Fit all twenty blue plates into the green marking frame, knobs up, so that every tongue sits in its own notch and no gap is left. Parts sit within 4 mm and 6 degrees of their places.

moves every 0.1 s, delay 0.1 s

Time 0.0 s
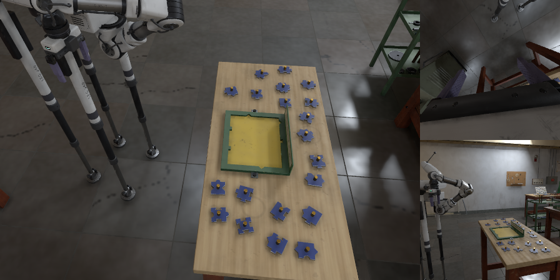C551 R395655440500600499539500592110e470627479

hold
B501499501
B504495503
B508490506
B513485508
B517480511
B520476514
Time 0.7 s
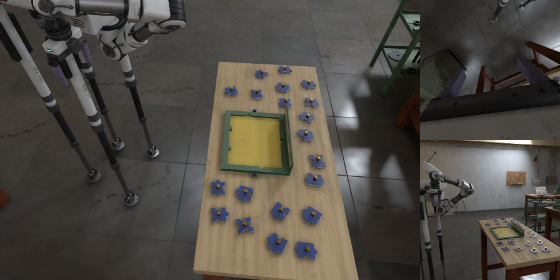C551 R398655436500600499537500593110e472627476

B524472516
B527468518
B529465520
B532463522
B534461523
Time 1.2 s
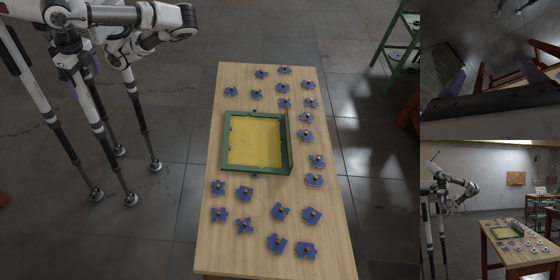C551 R411655420500600499531500595110e482627464

B535459524
B535458524
B536458524
B536459524
B536459524
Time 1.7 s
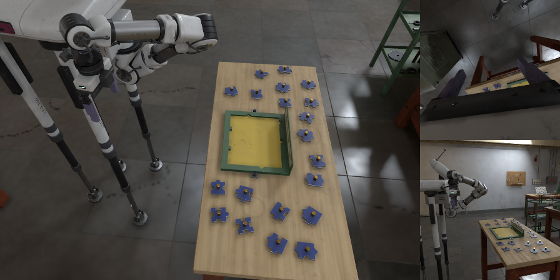C551 R431655398500600499523500597110e498627449

B534460523
B532462522
B530465521
B528468519
B524472517
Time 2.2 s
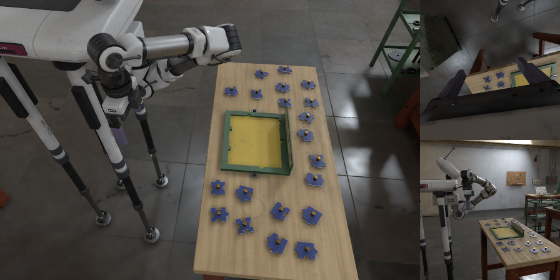C551 R452655378500600500514500599110e515627435

B521475514
B517479512
B514484509
B510489507
B505493504
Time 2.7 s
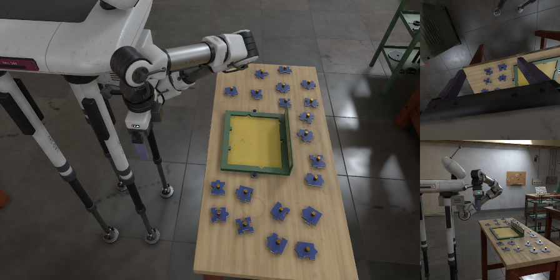C551 R465655368500600500509500600110e525627428

hold
hold
hold
hold
hold
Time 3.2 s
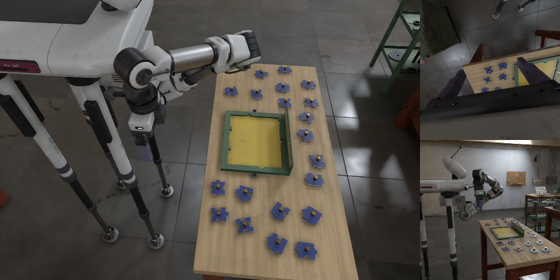C551 R467655367500600500508500600110e526627427

hold
hold
R506500501500497501460e506509498
R515500502500493502460e512518499
R532500503500484505460e516521516
R548500504500475507460
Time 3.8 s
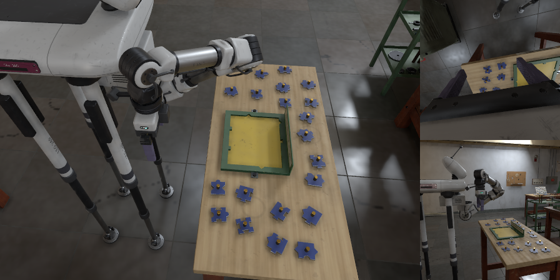C551 R470655367499600499503501600100e529631427

R558500505499470508460e512513550
R562500505497469509460e508512552
R563500505496468509469
R563502504496468508500
R564510504495468507500
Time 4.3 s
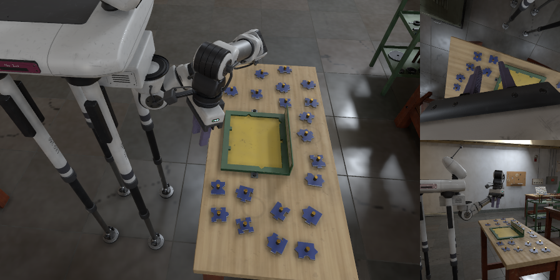C551 R500655370485598491451500587028e535640450

R565520504494468506500
R566527503493468505500
R564532503492469504500
R554533503493474503500
R541531502494480502500
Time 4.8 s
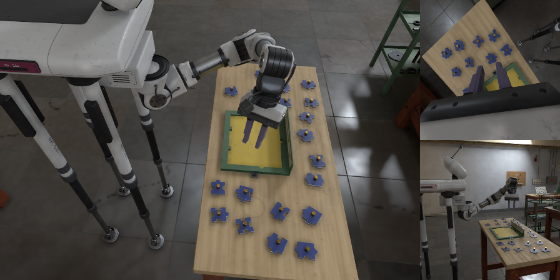C551 R536666373485594470410499544026e536652470

R524523500497488500500
R509514499499495499500
R501506499
hold
hold
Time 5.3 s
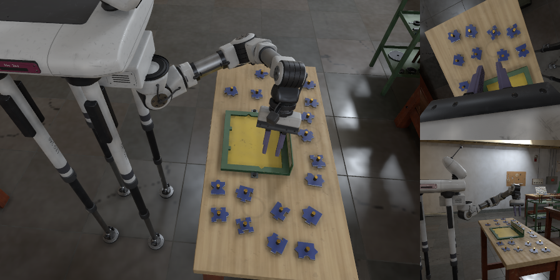C551 R548677373490592462403500525026e535659476

hold
R503500505500503500500
R509500513501507500500
R521501527503514499500
R532501540504521498500e497504509
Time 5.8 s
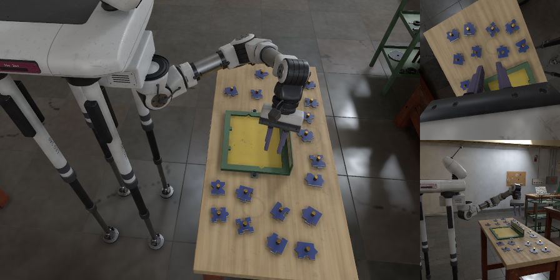C551 R550677378488592464405500532026e535660477

R538501549505525497500e491488513
R540500553505527496500e488475512
R541499554505527496500e488473508
R542500553505527496500e491478503
R543501554504528495500e495485499
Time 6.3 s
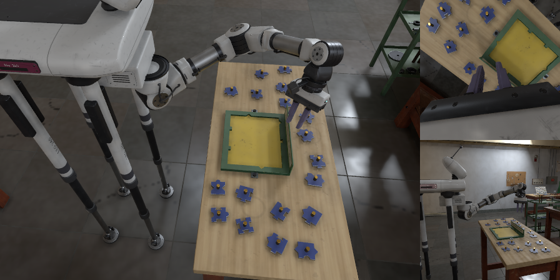C551 R571677405479596480431500572026e531654482

R543502553503528494500e497487497
R543506553503528493500e498490497
R542513552503527493500e501499498
R537523544502523494500
R529529533502517496500
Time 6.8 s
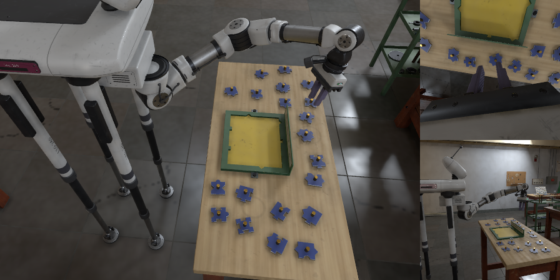C551 R593681434483598495475501597026e529649481

R517524519502510497500
R507515507501504498500
hold
hold
R500500499
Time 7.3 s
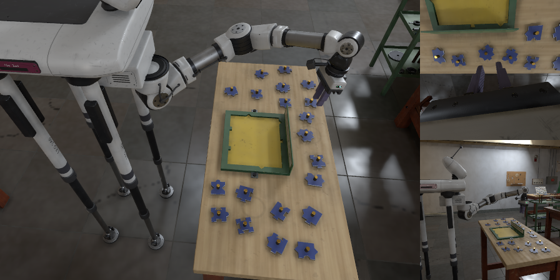C551 R599690441485599498488500599026e531654482

hold
R499499501
R497493505500497500500
R494486512500493501500
R486476527500485502500
R477470542499477503500
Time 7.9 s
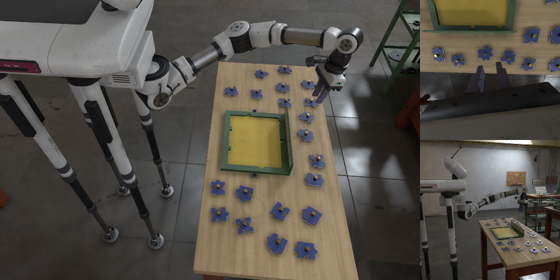C551 R598687443485599497483500599026e529652484

R472477552498472504500
R471490554498470504500
R471497555498469504500
R471499555497469504500
R471500555496469504500
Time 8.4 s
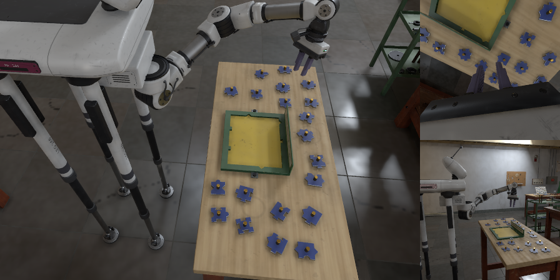C551 R583677470484598486437500578026e512649504

R472500555496469504500e455501531
R472500556496469503500e454500527
R472500555496470502500e454502524
R473500555496470501500
R474500556496469501500
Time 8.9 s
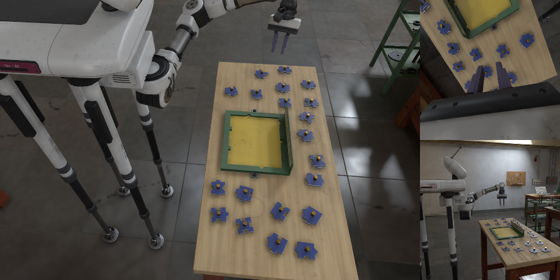C551 R567677500491595471404500529026e487650521

R473499556496469501500
R474499554496471500500
R479500545496476500500
R485500534497482500500
R492500519499489500500
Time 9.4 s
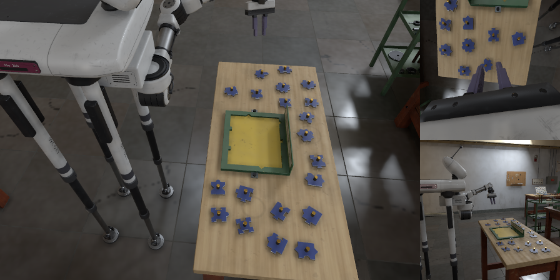C551 R553677528509593463403500475026e466652528

R496500507
R499500501
hold
hold
R497511496501503500500
R493523490503507501500e491507503
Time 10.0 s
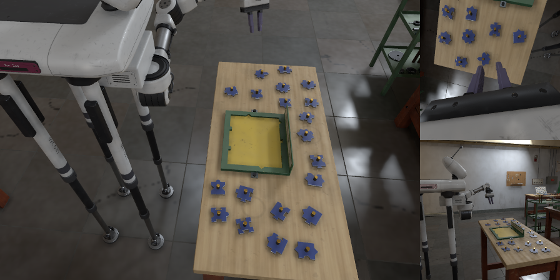C551 R551677533513592464406500466026e463653528

R484532480507516501500e483506503
R476535470511524502500e479507503
R471536464513529501500e478508503
R470535462513531500500
R470535461513531498500
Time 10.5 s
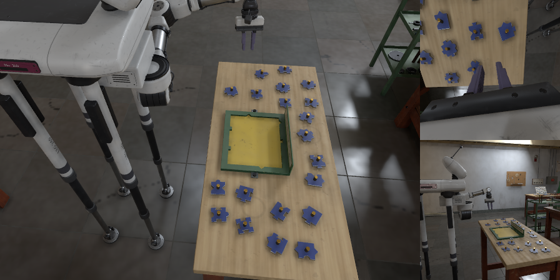C551 R541694521501597476400501499026e453657530

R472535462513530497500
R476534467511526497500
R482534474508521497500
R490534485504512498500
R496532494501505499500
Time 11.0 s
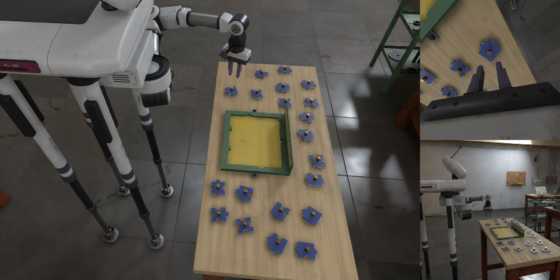C551 R528713502499600499413500549026e443663531

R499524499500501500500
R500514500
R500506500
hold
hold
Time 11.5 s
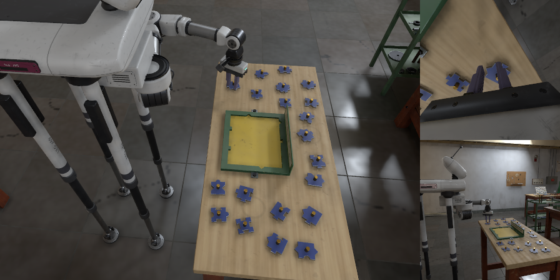C551 R527724501500600501415500552026e443668531

hold
R502499508500502500500
R504499517500505500500
R507499527500509500500
R509500532500511500500
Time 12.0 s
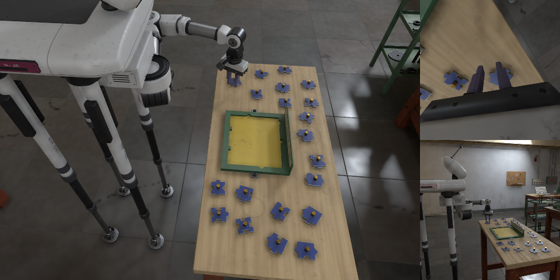C551 R528723504500600501417500555026e442669531

R506500523500508500500
R503501509
R501500502
hold
hold
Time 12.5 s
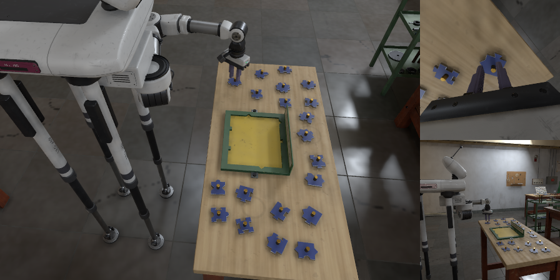C551 R530724514500600500423500564026e443670531

hold
R502500505
R504500510
R503500509
R502500505
hold
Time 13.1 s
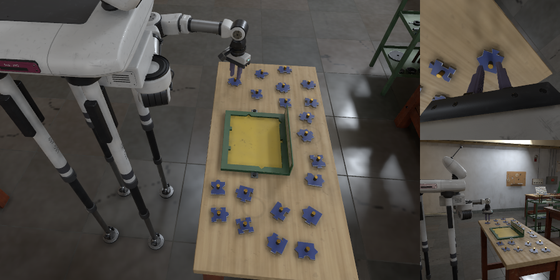C551 R531723517500600500423500564026e443670532

hold
hold
R500507500
R500513500
R500514500
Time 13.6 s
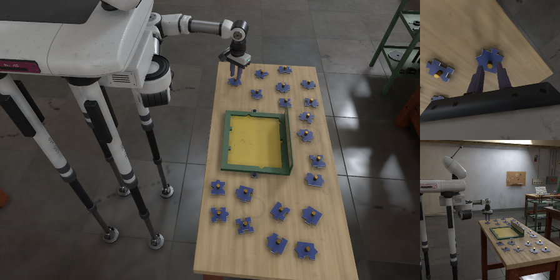C551 R532725517500600501423500564026e443670532

R499511500500500500474
R499506500
hold
hold
hold
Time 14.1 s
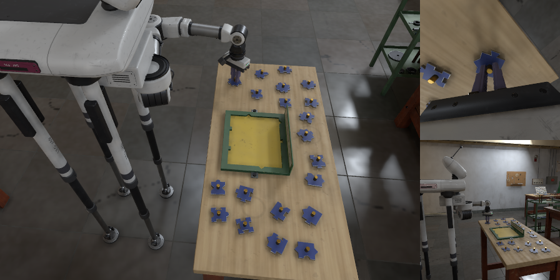C551 R532729517500600500423500564012e443673532

hold
R500499500
R500493499
R500487496500498500500
R499486484500489500500
R498489469500478500500
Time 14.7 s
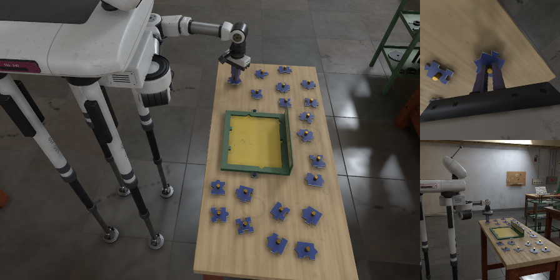C551 R531726516500600500421500562011e443671532

R497494454500467500500
R497498443500460500500
R497499438500456500500
R496499437499455500500
R496499437499455500500
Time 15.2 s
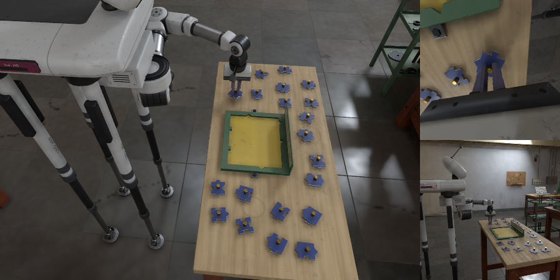C551 R530724488500600501400500497011e450664531

R496500438499455500500
R496500438499455500500
R496499437500455500500
R496499437500455500500
R497500437499456500500
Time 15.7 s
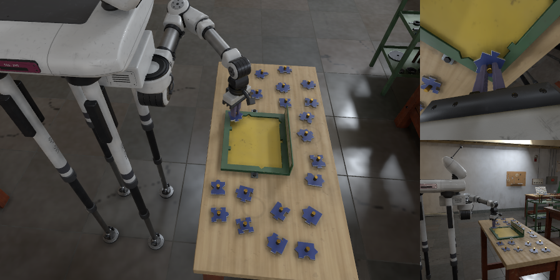C551 R529724454500600501436501423011e473653527

R497500438499456500500
R497499439500457500500e558487463
R497499440500458500500e560509465
R497499441499458500500e561528464
R497499449500463499500e550520464
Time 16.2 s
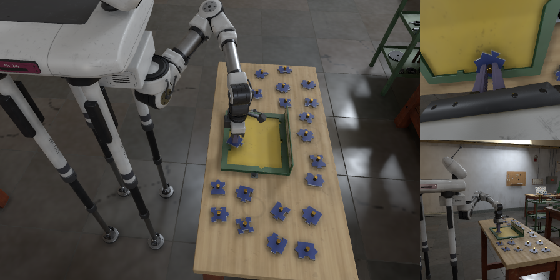C551 R527724421500600500511500401011e505646509

R498500459500470499500e534503464
R498501475500482500500
R499501489499492500500
R500501498
hold
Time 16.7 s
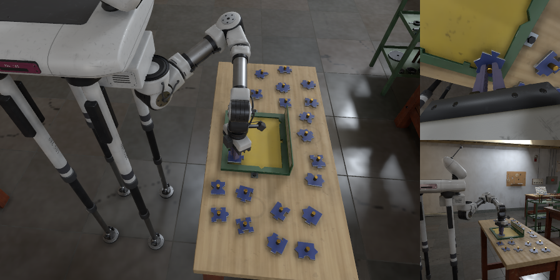C551 R526724405501600500547500412011e522650494

hold
R500501500
R500503500
R500505500
R500506500
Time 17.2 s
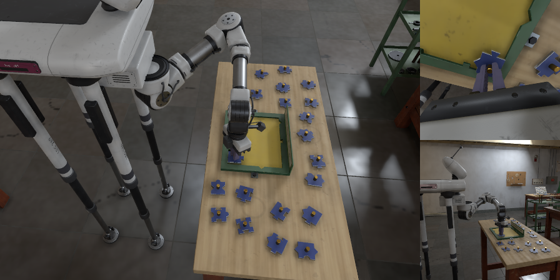C551 R526726405501600500547499412011e522650494

R500506500
R500505500
hold
hold
R500500500
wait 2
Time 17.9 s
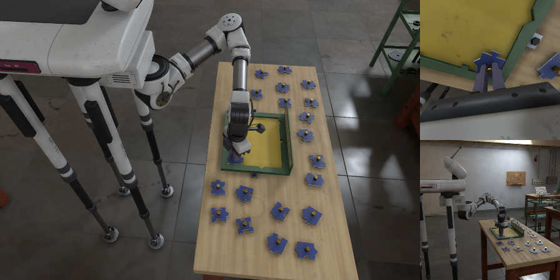C551 R526728405501600500547499412011e523651494

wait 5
R500500500500500500515
hold
hold
hold
R500499500
R500494500
R500487499
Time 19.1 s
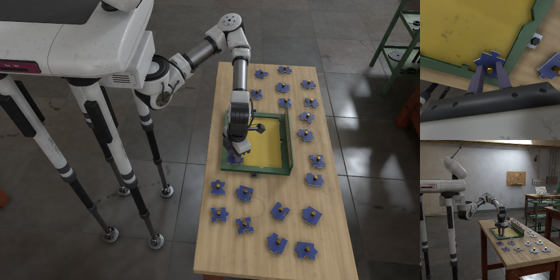C551 R526728405501600500547499412026e523651494

R501479495
R503477486e508502490
R507485470e523513471
R511495454e530509454
R513500444e529502443
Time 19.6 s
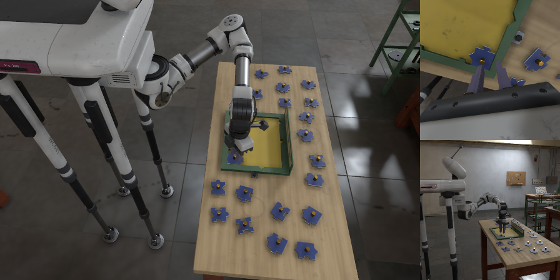C551 R528718398501600500547499412026e526652488

R512501443
R510506452
R508511465
R505512481
R502510493
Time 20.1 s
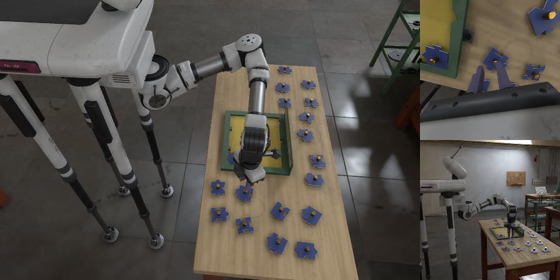C551 R534721372500600500547500412026e538653462

R500506499
hold
hold
R500501500
R500507500
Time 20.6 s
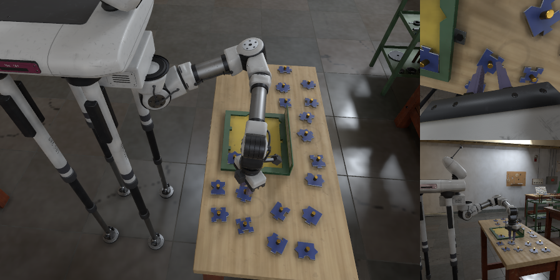C551 R534724370500600500547500412026e539654460

R500513500
R500513500
R500510500500500500474
R500506500
hold
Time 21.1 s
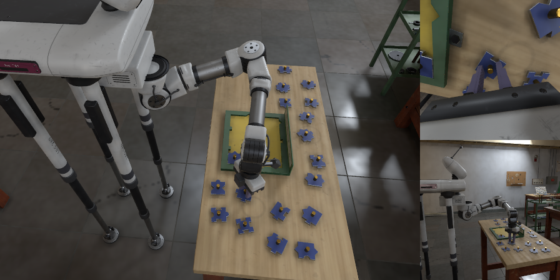C551 R534729371500600500547500412026e540657460

hold
hold
hold
R500499500500501500500
R500493502500504500500
R501486504500510500500
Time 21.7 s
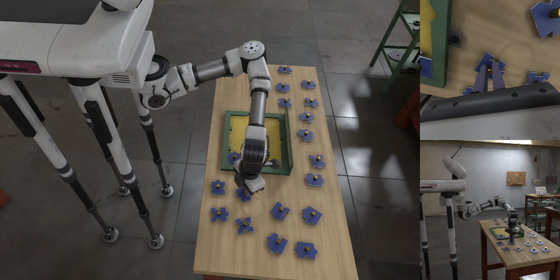C551 R534729371500600500547500412011e540657460

R501484509500522500500
R502487514500533500500
R503492516500540500500
R503497517500543500500
R502500517500544500500
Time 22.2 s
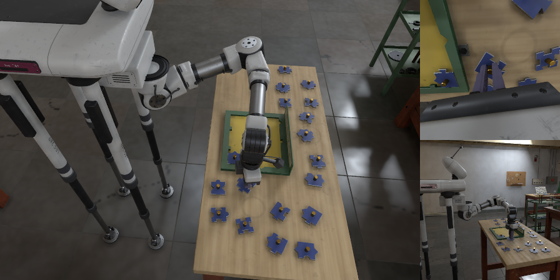C551 R535723376500600500501500400011e538657466

R502500518500544499500
R502499518500544500500e496512519
R503499518500544500500e496514518
R503500518500545500500
R503500517500545500500
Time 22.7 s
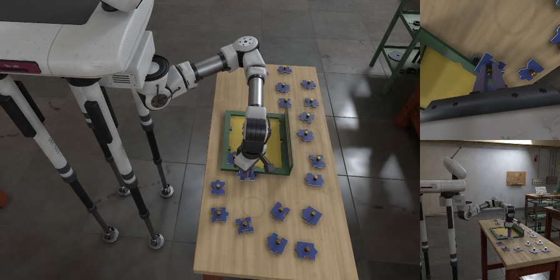C551 R536723386501600500427500432011e536663476

R502500517501544500500
R502500518501544500500
R502499518500545500500
R502499518500545500500
R503500518500544500500
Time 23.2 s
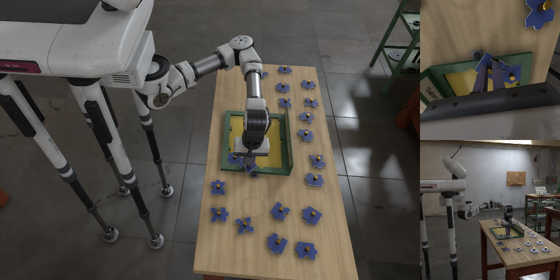C551 R538723396501600500400501510011e532668485

R503500517500542500500
R502500514500536500500
R501500510500528500500
R501502506501516500500
R500504503501506500500
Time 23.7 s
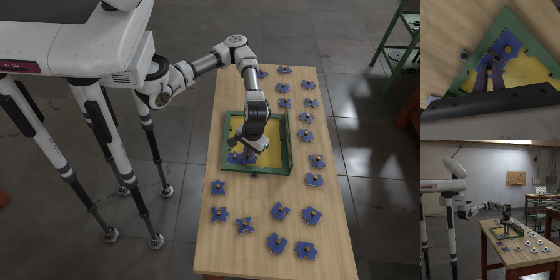C551 R539723404501600500431501572011e528672493

R500503500
hold
hold
hold
R500501500
R499503500
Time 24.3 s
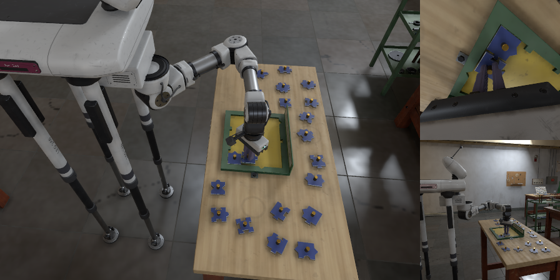C551 R539725404501600500435500576011e528672493

R499505500
R500506500
R500506500
R500504499
R500502500
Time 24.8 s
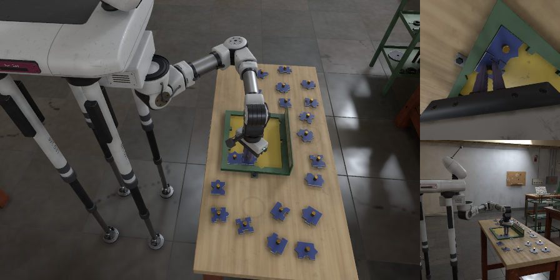C551 R539728404501600500435500576011e528674493

hold
hold
hold
R500501500499500500515
hold
R500501500500500500500
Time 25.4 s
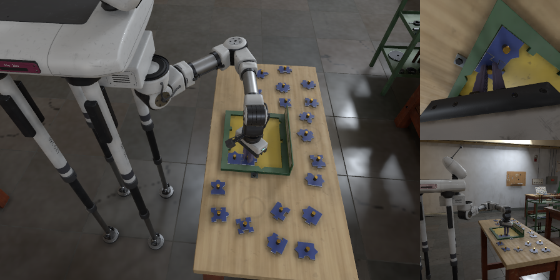C551 R539728404501600500435501576011e528674494

hold
hold
hold
R500496500
R500491500
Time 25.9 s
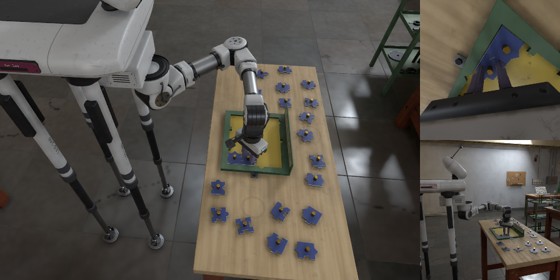C551 R539728404501600500435501576026e528674494

R502481501
R505469503e498488502
R514465511e495489505
R527469522
R538479531e484483517
